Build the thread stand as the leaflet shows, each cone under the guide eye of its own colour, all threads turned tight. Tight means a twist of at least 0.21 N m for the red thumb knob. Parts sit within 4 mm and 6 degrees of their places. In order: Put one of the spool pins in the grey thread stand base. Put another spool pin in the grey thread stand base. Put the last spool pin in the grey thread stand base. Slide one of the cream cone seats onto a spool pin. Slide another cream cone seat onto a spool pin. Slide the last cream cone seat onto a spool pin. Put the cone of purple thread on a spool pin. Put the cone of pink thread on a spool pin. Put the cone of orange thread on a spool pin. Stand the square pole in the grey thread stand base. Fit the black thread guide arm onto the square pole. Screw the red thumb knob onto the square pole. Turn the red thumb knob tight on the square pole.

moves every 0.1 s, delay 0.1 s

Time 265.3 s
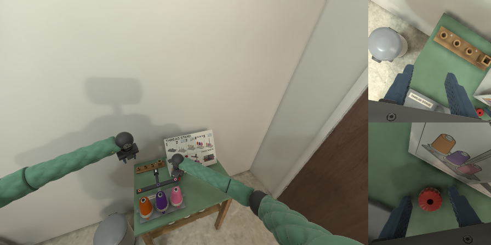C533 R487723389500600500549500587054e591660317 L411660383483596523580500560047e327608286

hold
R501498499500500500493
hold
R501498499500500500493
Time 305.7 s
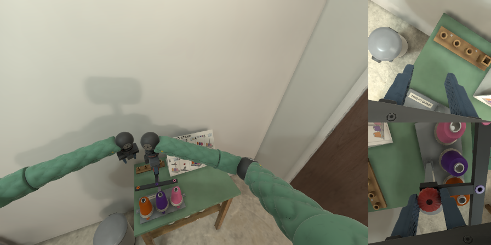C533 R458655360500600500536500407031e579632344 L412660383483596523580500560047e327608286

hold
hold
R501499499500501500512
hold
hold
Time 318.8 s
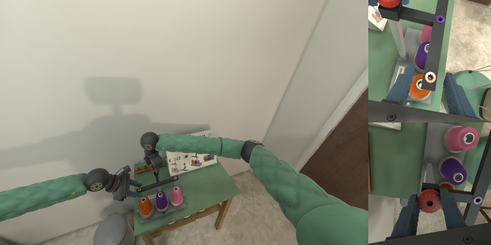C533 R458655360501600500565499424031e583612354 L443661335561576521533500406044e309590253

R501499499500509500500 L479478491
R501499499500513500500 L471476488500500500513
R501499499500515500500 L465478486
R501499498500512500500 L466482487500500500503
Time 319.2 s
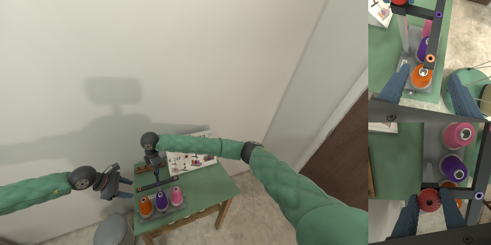C533 R458655360501600500555499417031e583614354 L433652331561576521533500406057e306580244

R501499498500506500504 L474487489
R502499499500502500500 L486492493
L495496497
hold
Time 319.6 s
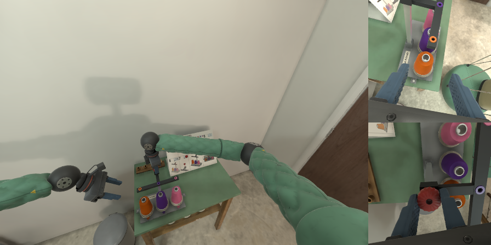C533 R458655361500600500548500413031e583615354 L423648328561576521533500406060e304567233

hold
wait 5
L502499498
hold
hold
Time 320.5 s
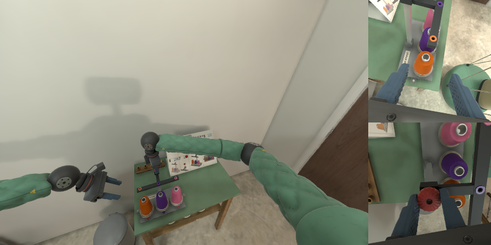C533 R458655361500600500548500412030e583615353 L423648328561576521533500406060e304567232

hold
R501499499500501500513
hold
hold
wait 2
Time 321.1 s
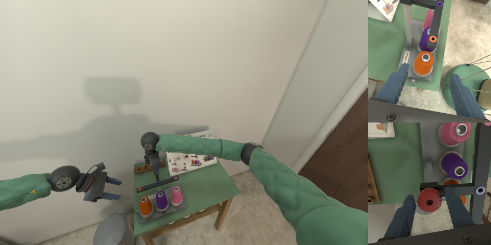C533 R458655361501600500548499412043e583615353 L423648328561576521533500406060e304567232

hold
R501493499500500500506
R501485499
R505474500500500500511
R511465502
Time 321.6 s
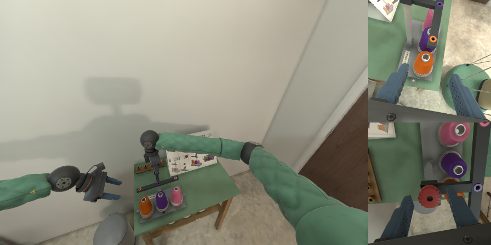C533 R458652361501600500548499412059e583614354 L423648328561576521533500406060e304567232

R522464508500500500505
R535470513
R545477517500500500503e539473500
R547480518e542462501
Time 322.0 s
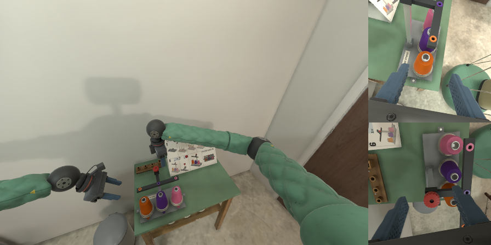C533 R469639365501600500548499412069e590608355 L423648328561576521533500406060e304567232

R541482516
R531487512
R518492506
R508496502
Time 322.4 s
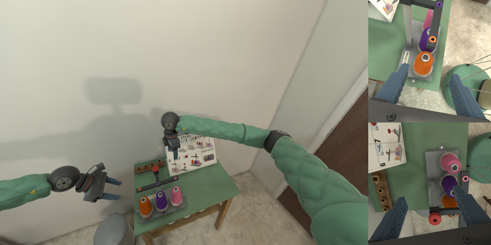C533 R483633371500600500548500412068e605597354 L423648328561576521533500406060e303567232

hold
R501499499
hold
hold
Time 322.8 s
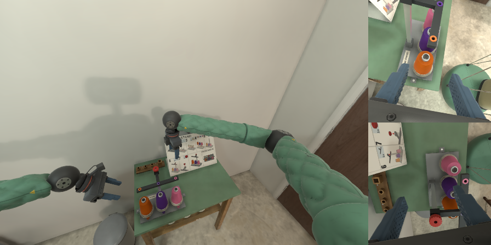C533 R484633372501600500548499412068e607596353 L423648328561576521533500406060e304567232

hold
hold
R501500498
hold
R501499499
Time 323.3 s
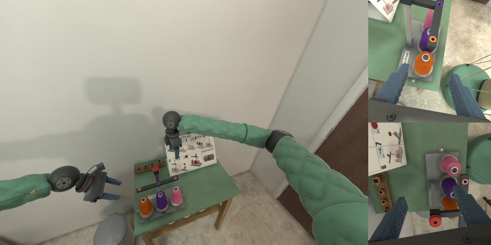C533 R484633372501600500548499412068e607596353 L423648328561576521533500406060e303567232

hold
hold
hold
hold
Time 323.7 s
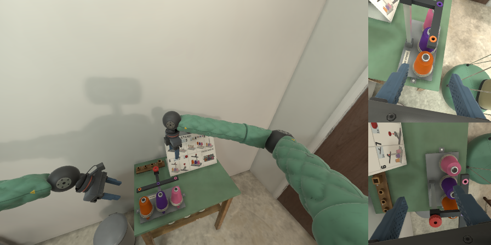C533 R484633372501600500548499412068e607596353 L423648328561576521533500406060e303567232

hold
hold
hold
hold
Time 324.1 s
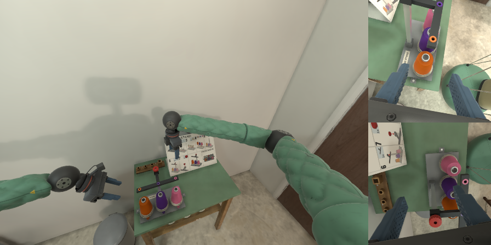C533 R484633372501600500548499412068e607596353 L423648328561576521533500406060e303567232

done
